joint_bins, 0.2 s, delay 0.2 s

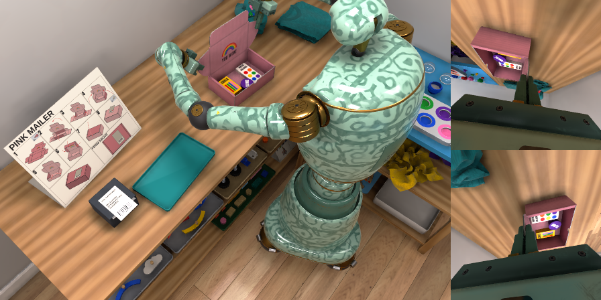R joints 86 27 -69 64 122 -107 -22, 614 -162 177, 0 31 -95, -100 0 0, 2. L joints 76 32 -60 60 132 -95 -42, 613 158 160, -1 -67 -74, 100 -1 0, 2. Torso joints 299. Base. Camera -286 890 1341, 39 -38 -84, -69 -72 0

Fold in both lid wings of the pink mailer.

129 132 124 135 127 133 153 0 123 139 127 153 115 150 153 0 128 128 128 128
